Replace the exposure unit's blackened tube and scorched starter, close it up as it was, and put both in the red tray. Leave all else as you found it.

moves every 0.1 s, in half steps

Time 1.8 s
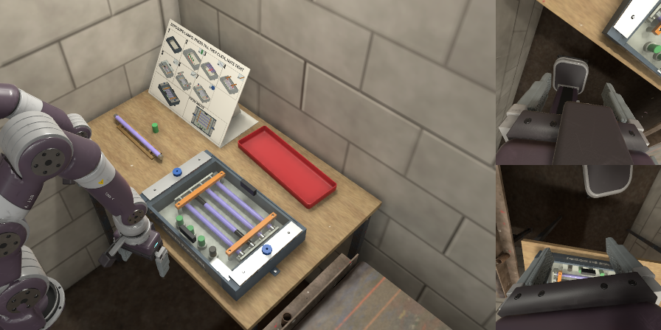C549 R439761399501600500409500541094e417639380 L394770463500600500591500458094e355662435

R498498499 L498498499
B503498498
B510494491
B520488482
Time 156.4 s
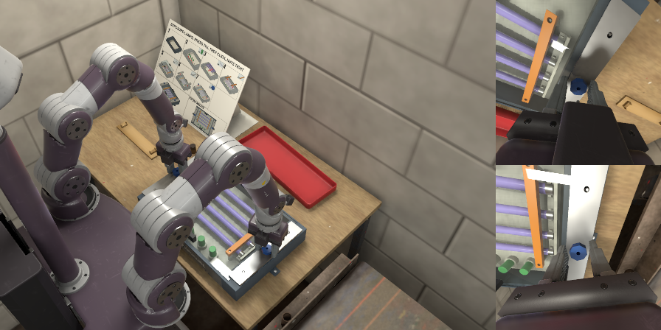C549 R513794428501600501588500453039e488675405 L444794498500600501412500548039e423674477

R498500499500454500500 L498498499500454500500
R497500498500408500500 L498498499500408500500
R497498498500386500500 L498498499500388500500
R498498499500386500500 L498498499500386500500
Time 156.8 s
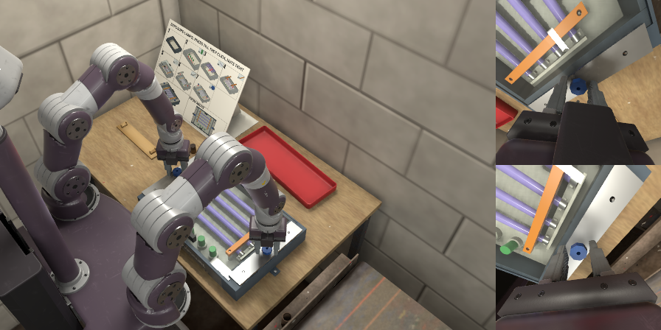C549 R513794428500600501600500493039e488675405 L444794498500600500400500508039e423674477

R498498499500386500500 L498498499500384500500
R498498499500386500500 L498498499500386500500
R498498499500386500500 L499498497500386500500
R499498497500386500500 L499498497500386500500
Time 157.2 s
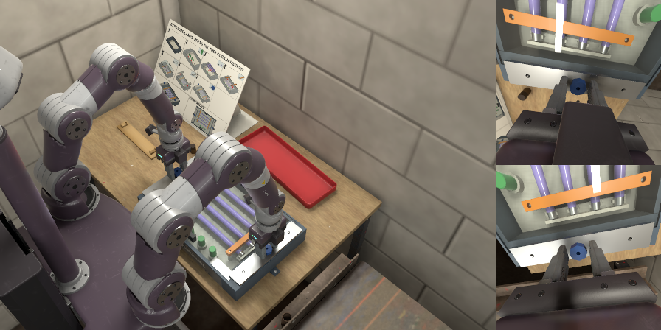C549 R513794428501600500565499576039e488675405 L444794498500600500434500425039e423674477

R499498497500386500500 L498498499500386500500
R500498500500386500500 L500498500500386500500
R498500499500386500500 L500500500500386500500
R498500499500386500500 L498500499500386500500
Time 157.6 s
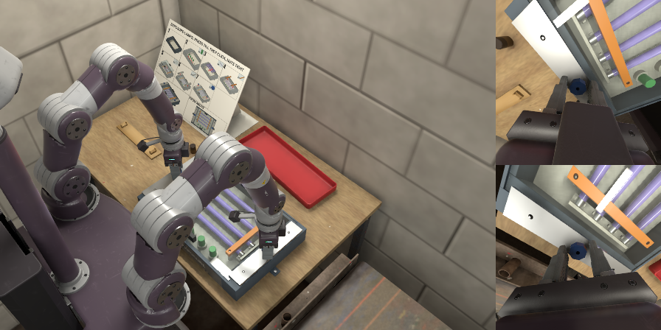C549 R513794428501600500498500600039e488675405 L444794498500600500501500400039e423674477

R498498499500386500500 L498498499500386500500
R498498499500386500500 L499498497500386500500
R499498497500386500500 L499498497500386500500
R499498497500386500500 L498498499500386500500
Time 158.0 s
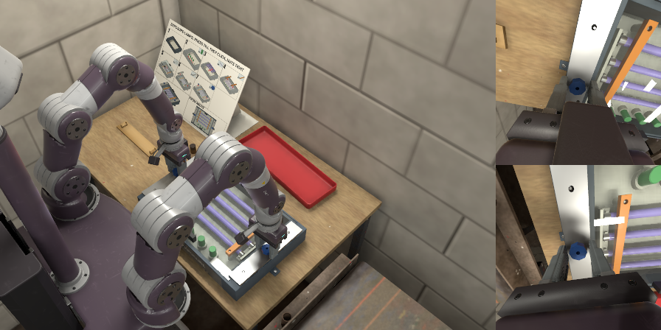C549 R513794428501600501419500558039e488675405 L444794498500600500581500441039e423674477

R498498499500386500500 L498498499500386500500
R498498499498386499500 L498498499500386500500
R498498499498386499500 L498498499500386500500
R498498499500386500500 L498498499500386500500
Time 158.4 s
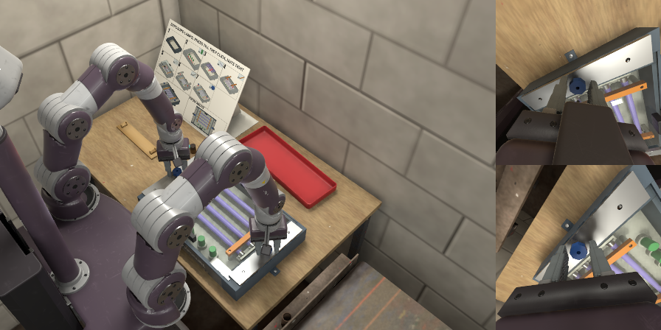C549 R513794428501600500401501490039e488675405 L444794498500600500600500509039e423674477

R498500499500386500500 L499500497500386500500
R499500497500392500500 L499500497501392498500
R498498499500414500500 L498498499501414498500
R498498499501442498478 L498498499500442500478
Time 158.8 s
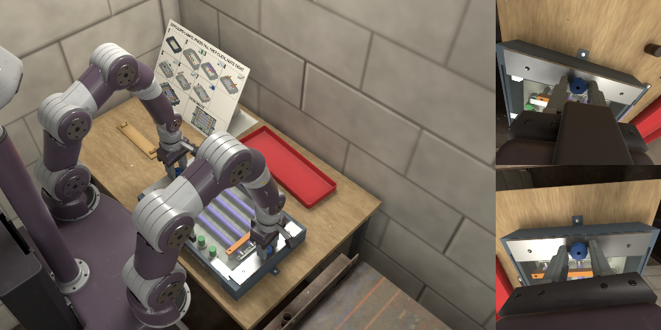C549 R513794428501600500437501422039e488675405 L445794498501600500563499577039e423674477

R498498499501470498500 L498498499500470500500
hold
hold
hold
hold
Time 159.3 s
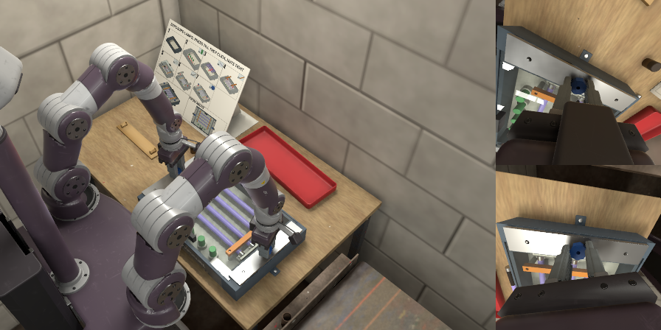C549 R513794428501600501454501411027e488675405 L444794498501600500547500588027e423674477

R500498500500546500500 L498498499500546500500
R500498500500592500500 L498498499500592500500
R500498500500614500500 L498498499500614500500
R500498500500616500500 L498498499500614500500
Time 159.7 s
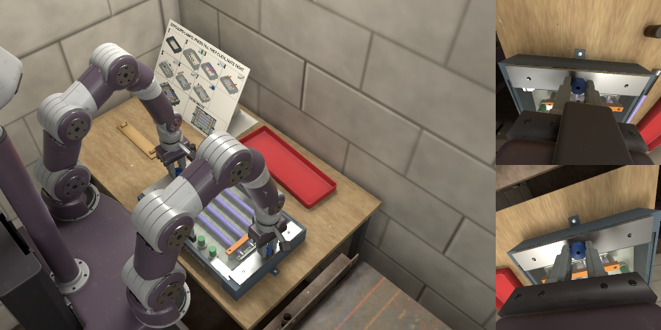C549 R513794428501600500416501446027e488675405 L444794498501600500585500553027e423674477

R498498499500616500500 L500498500500614500500
R498498499500614500500 L500498500500614500500
R498498499500614500500 L500498500500614500500
R498498499500614500500 L500498500500616500500
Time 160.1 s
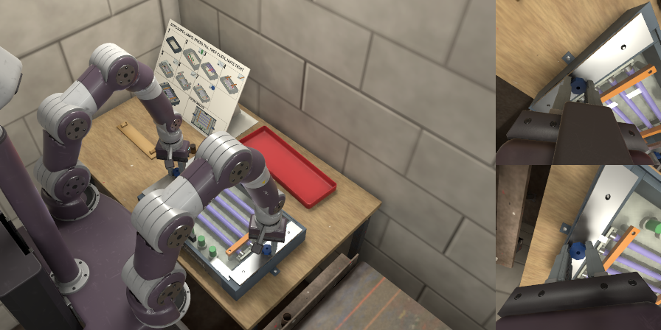C549 R513794428501600500403501525027e488675405 L444794497500600500596500474027e423674477

R498498499500616500500 L500498500500616500500
R498498499500614500500 L500498500500614500500
R498498499500614500500 L503498499500614500500
R498498499500614500500 L503498499500614500500
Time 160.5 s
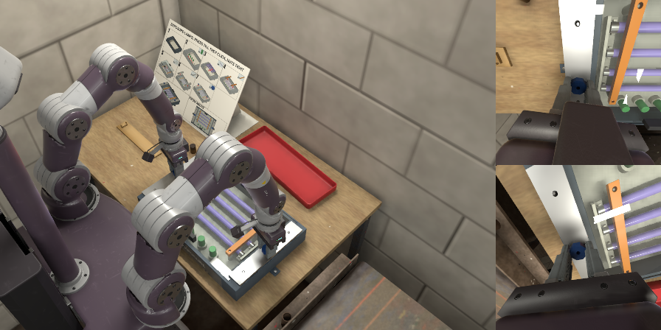C549 R513794428500600500453500588027e489675405 L444794498500600500545500411027e423674476

R498498499500614500500 L503498499498614499500
R498498499500614500500 L503498499498614499500
R498498499500616500500 L501498498500614500500
R498498499500614500500 L502498497500614500500
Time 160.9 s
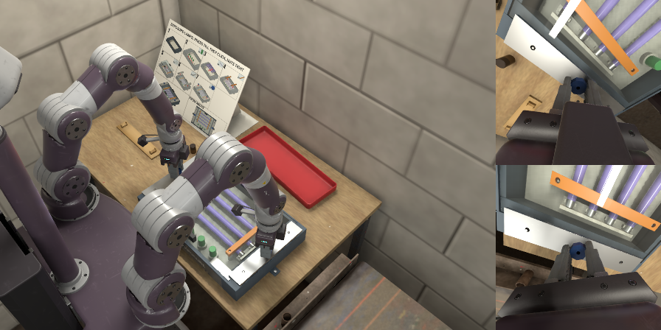C549 R513794428500600500534500594027e489675405 L444795498500600500466500406027e423674477

R498498499500614500500 L502498497500614500500
R498498499500614500500 L502498497500614500500
R498498499500614500500 L502498497500616500500
R498498499500614500500 L502498497500614500500
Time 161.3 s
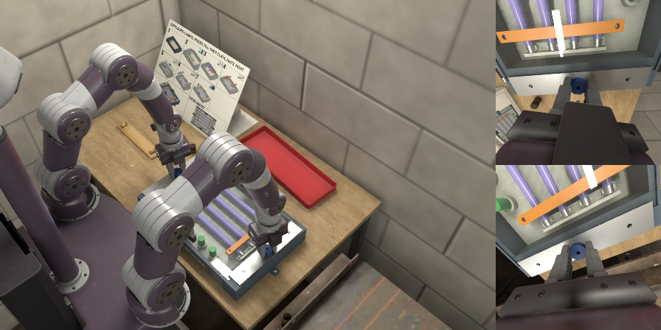C549 R513794428500600501592500539027e489675405 L444795498500600501407501462027e423674477

R500498500500614500500 L501498496499614502500
R500498500500610500500 L501498496499610502500
R500498500500586500500 L501498496500586500500
R500498500500560500512 L501498496500558500512
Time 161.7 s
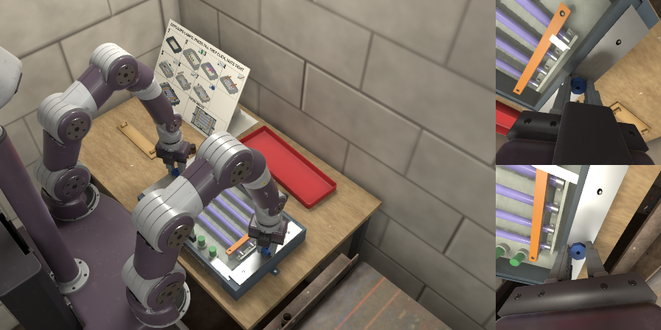C549 R513794428500600501594500466027e489675405 L444795498501600501406500535027e423674477

R500498500500530500500 L501498496500530500500
R498498499500510500500
hold
L496498499500500500500
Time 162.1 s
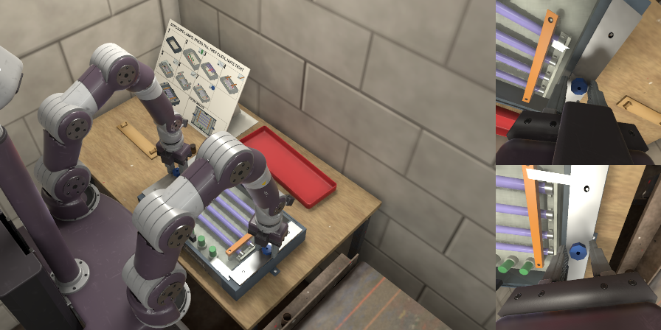C549 R513794428500600501588500453039e489675405 L445795498501600501412500547039e423674476

hold
L498500499
hold
hold
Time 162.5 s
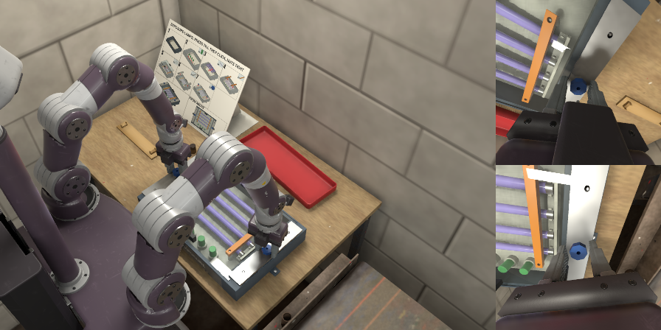C549 R513794428500600501589500454039e489675405 L444795498501600501412500548039e423674477

R498500499500454500500 L498498499500454500500
R498500499500408500500 L498498499500408500500
R498498499501388498500 L498498499500386500500
R498498499501386498500 L499498497500386500500
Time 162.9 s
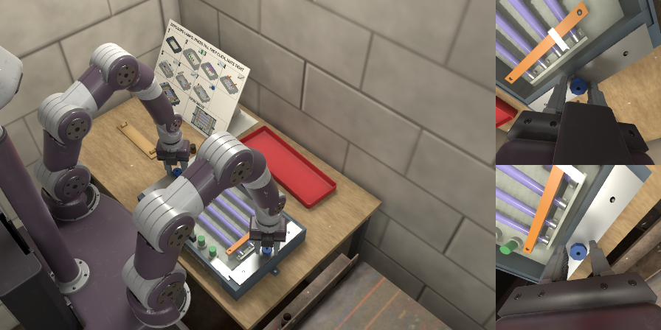C549 R513795428500600501600500504039e489675405 L444795498500600501400500497039e423674477

R498498499500386500500 L499498497500386500500
R498498499500386500500 L498498499500386500500
R499498497500386500500 L498498499500386500500
R499498497500386500500 L498498499500386500500
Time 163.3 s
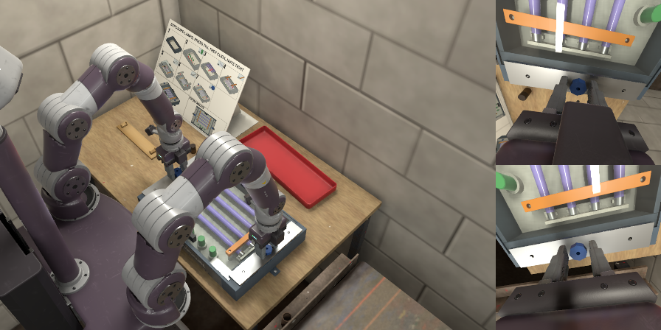C549 R513794428500600501573499569039e489675405 L444795498500600500427500432039e423674476

R498498499500386500500 L498498499500386500500
R498500499500386500500 L498498499500386500500
R498500499500386500500 L498498499500386500500
R498498499500386500500 L498498499500386500500
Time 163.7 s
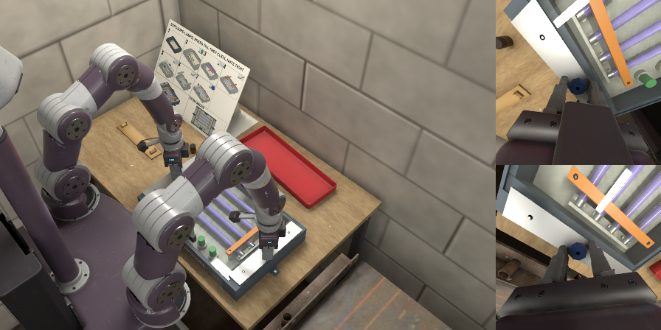C549 R513795428500600501488499599039e489675405 L444794498500600500511500401039e423674476

R498498499500386500500 L500500500500386500500
R499498497498386499500 L501500498500386500500
R499498497498384499500 L499498497500386500500
R498498499500386500500 L498498499500386500500
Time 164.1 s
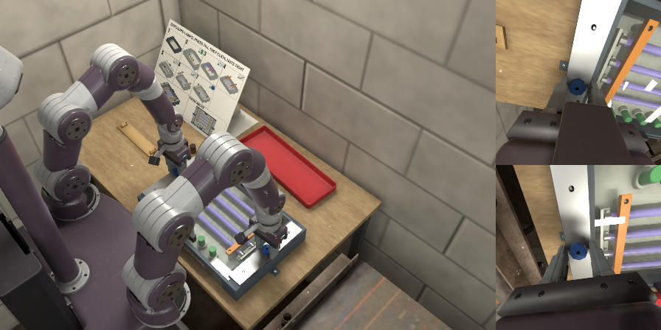C549 R513794428501600500419501558039e489675405 L445795498500600500580500440039e423674476

R498498499500386500500 L498498499501386498500
R498498499500386500500 L498498499501386498500
R498498499500386500500 L498498499500386500500
R498500499500388500500 L498498499500386500500
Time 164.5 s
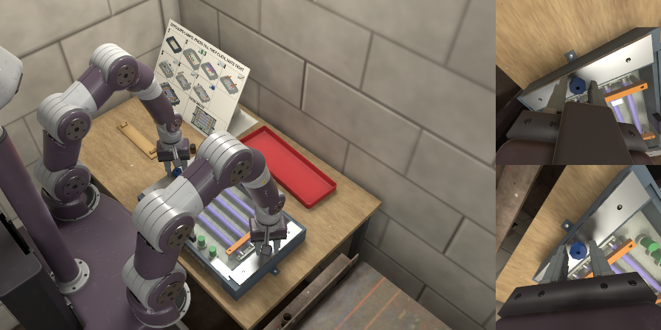C549 R513794428501600500401501490039e489675405 L444795498500600500600500509039e423674477

R500500500500386500500 L499498497500386500500
R500498500501390498500 L499498497501390498500
R498498499501414498500 L498498499501414498500
R498498496500442500478 L498498499500442500478
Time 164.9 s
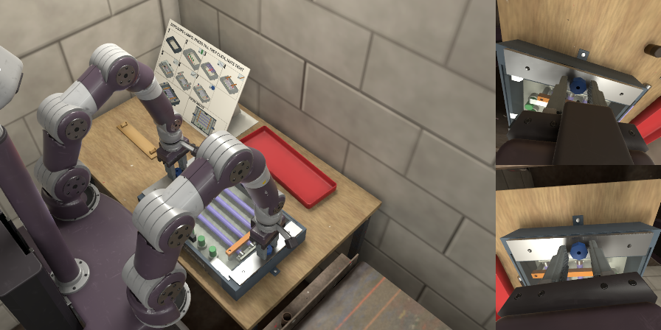C549 R513795428501600501438501422039e489675405 L445795498500600500563500578039e422674476

R498498499500470500500 L498498499500470500500
hold
hold
hold
hold
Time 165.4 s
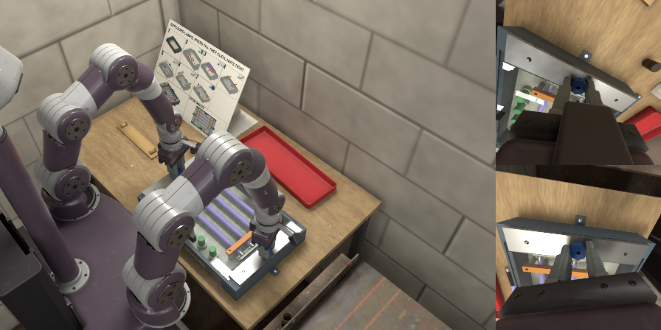C549 R513795428501600501454501411027e489675405 L444794498500600500547500588028e422674476

R500498500500546500500 L498500499500546500500
R500498500500592500500 L498500499500594500500
R500498500500614500500 L498500499500614500500
R500498500500614500500 L498500499500614500500
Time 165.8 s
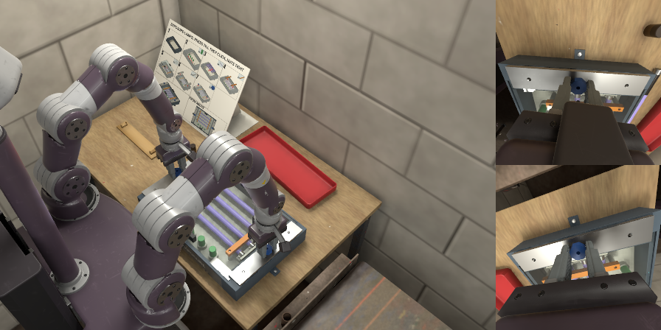C549 R513795428501600500415501447027e489675405 L444795498500600500585500552028e423674476

R498498499500614500500 L500500500500614500500
R498498499500616500500 L500500500500616500500
R498498499500616500500 L500500500500616500500
R498498499500616500500 L500500500500614500500
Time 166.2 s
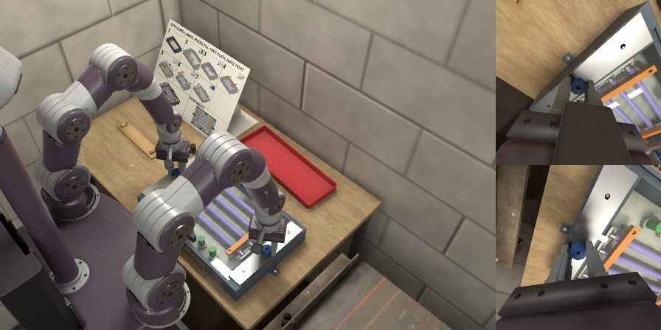C549 R513795428501600500401501517027e489675406 L444795498500600500598500482028e423674476

R498498499500614500500 L500500500500614500500
R498498499500614500500 L501500498500616500500
R498498499500614500500 L501500498500616500500
R498498499500616500500 L501500498500616500500
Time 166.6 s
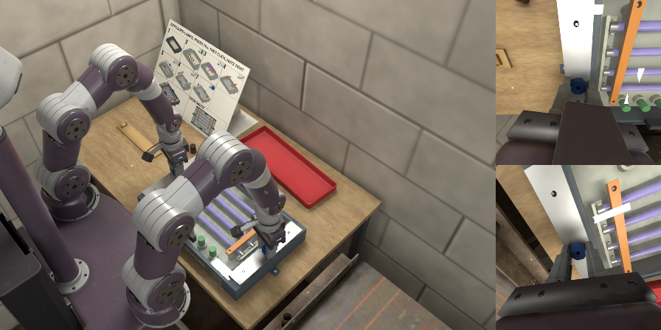C549 R513795428500600500455500589027e489676405 L444795498500600500544500410028e423674476

R498498499500616500500 L501500498500614500500
R498498499500616500500 L501500498500614500500
R498498499500614500500 L501500498500614500500
R498498499500614500500 L501500498500616500500
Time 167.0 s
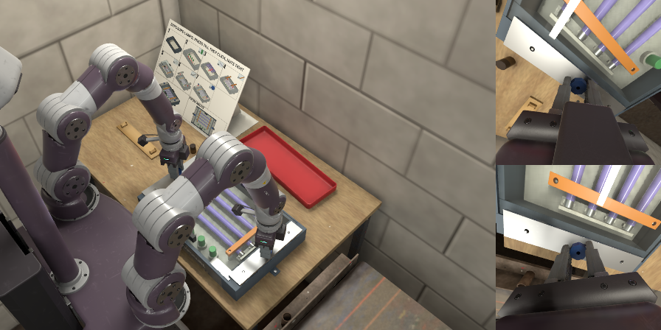C549 R513795428500600500536500593027e489676405 L444795498500600500463500407028e423674476

R498498499500614500500 L502500497500616500500
R498498499500616500500 L502500497500614500500
R498498499500616500500 L502500497500614500500
R500498500503610499500 L502500497500610500500
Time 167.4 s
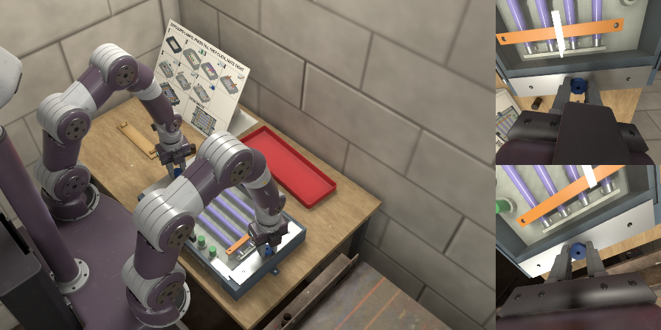C549 R513795428500600500593500537027e489675405 L444795498500600501407500464028e423674476

R500498500503588499500 L501500496500588500500
R500498500500560500500 L501500496500560500500
R500498500500532500500 L501500496500532500500
hold
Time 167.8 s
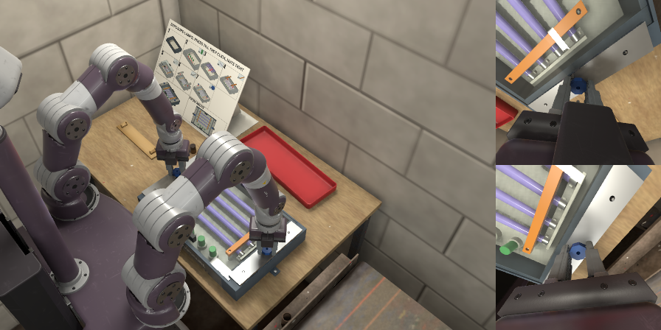C549 R513795428500600501600500493027e489675405 L444795498500600501400500508028e423674477

L501500496500504500500
hold
hold
L499498497500500500500
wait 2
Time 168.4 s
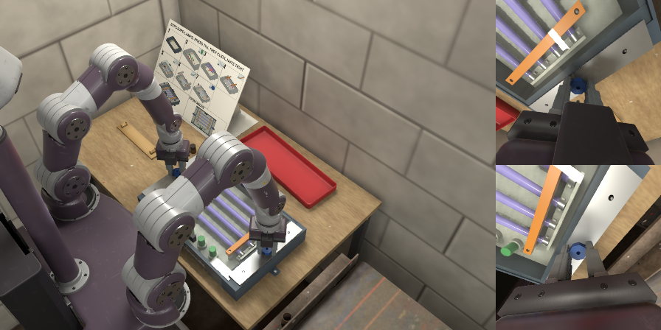C549 R513795428500600501600500490027e489675405 L444795498501600501401500511028e423674476

hold
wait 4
R500498500501500498514 L498498499500500500514
hold
hold
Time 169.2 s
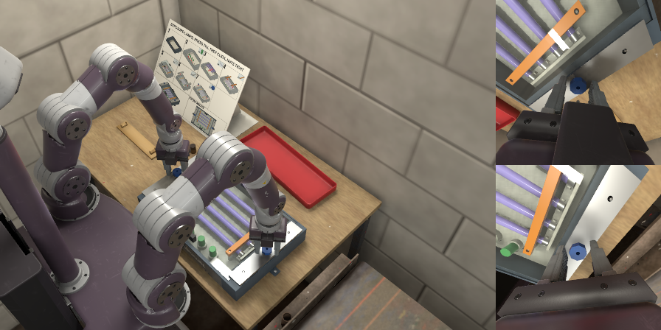C549 R513795428501600501600499490041e489675405 L444795498500600501401500511042e422674477

hold
hold
R495486504 L494486501500494500500
R492468512 L489468509500482500500
R485464526500488500497 L485464516500456500500
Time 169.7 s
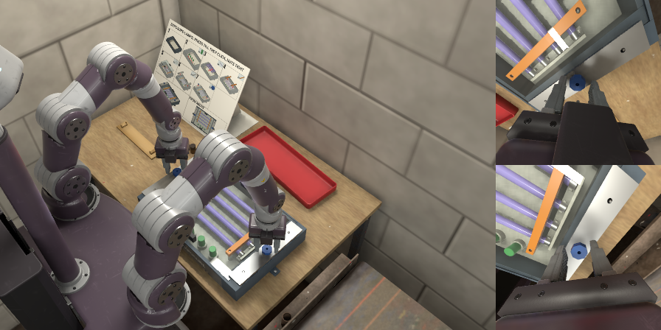C549 R513793429501600501600499490041e487673405 L444793498500600501400500508042e421672476

R475478546499468502500 L482478517499422502500
R469490566499452502500 L481492518499402502500
R467498579500448500494 L478498522499396502497
R464498584502448501500 L477498523500394500500
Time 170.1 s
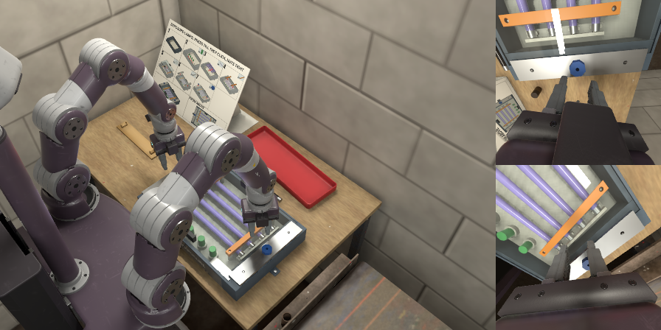C549 R507789442501600500598499519032e483674411 L440789503500600500417500445039e417671477

R461498582501446503497 L476498525502394501500
R461500582502446501500 L476498525502396501500
R462500583502448501500 L476498525500396500500
R465500575502452501500 L475498524500400500500
